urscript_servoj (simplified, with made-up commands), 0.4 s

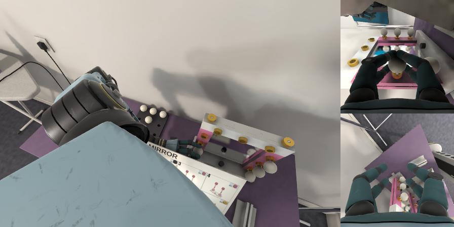R joints 68 57 -64 106 -99 101 51, 463 -260 1058, -1 0 -100, -100 9 0, 39, tips 18 -27 131, 19 28 131, -19 27 131, -19 -27 131. L joints 19 64 -97 100 55 58 -20, 311 149 882, 67 -75 0, 0 0 -100, 0, tips 19 5 129, 19 -8 129, -19 -20 131, -19 21 130. Torso joints 791. Base. Head 52 56. Camera 97 56 1479, 34 44 -83, 79 -61 0
right: servoj([1.1906, 1.0028, -1.1133, 1.8550, -1.7287, 1.7559, 0.8822])
right: rq_move(167)
right: set_thumb([0.018, -0.027, 0.131])
right: set_index([0.019, 0.028, 0.131])
right: set_middle([-0.019, 0.027, 0.131])
right: set_ring([-0.019, -0.027, 0.131])
left: servoj([0.3350, 1.1125, -1.7008, 1.7439, 0.9540, 1.0126, -0.3412])
left: rq_move(255)
left: set_thumb([0.019, 0.005, 0.129])
left: set_index([0.019, -0.008, 0.129])
left: set_middle([-0.019, -0.020, 0.131])
left: set_ring([-0.019, 0.021, 0.130])
set_torso([0.791])
set_base([0.000, 0.000, 0.0000])
set_head([0.9089, 0.9781])

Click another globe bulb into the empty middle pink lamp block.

right: set_thumb([0.018, -0.028, 0.131])
right: set_index([0.019, 0.027, 0.131])
right: set_middle([-0.019, 0.028, 0.131])
right: set_ring([-0.019, -0.028, 0.131])
left: servoj([0.3497, 1.1159, -1.6951, 1.7336, 0.9497, 1.0066, -0.3152])
left: set_thumb([0.018, 0.002, 0.128])
left: set_index([0.019, -0.002, 0.127])
left: set_middle([-0.019, -0.010, 0.128])
left: set_ring([-0.019, 0.011, 0.127])
set_head([0.9062, 0.9778])
